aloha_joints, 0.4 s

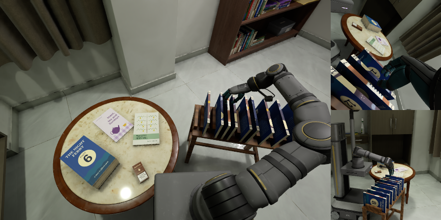R joints 72 68 69 71 -18 79 -95, 481 -176 657, 2 10 -99, 21 97 11, 19, tips 13 24 105, 20 55 106, 6 55 106. Torso joints 271. Base. Camera 14 153 1235, 60 -3 -80, -5 -100 0
[1.258, 1.193, 1.203, 1.232, -0.319, 1.380, -1.655, 0.23, 0.013, 0.024, 0.105, 0.020, 0.055, 0.106, 0.006, 0.055, 0.106, 0.271, 0.000, 0.000, 0.000]

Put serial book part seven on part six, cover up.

[1.258, 1.192, 1.203, 1.233, -0.320, 1.379, -1.654, 0.23, 0.013, 0.024, 0.105, 0.019, 0.055, 0.105, 0.005, 0.054, 0.105, 0.271, 0.002, -0.003, -0.010]
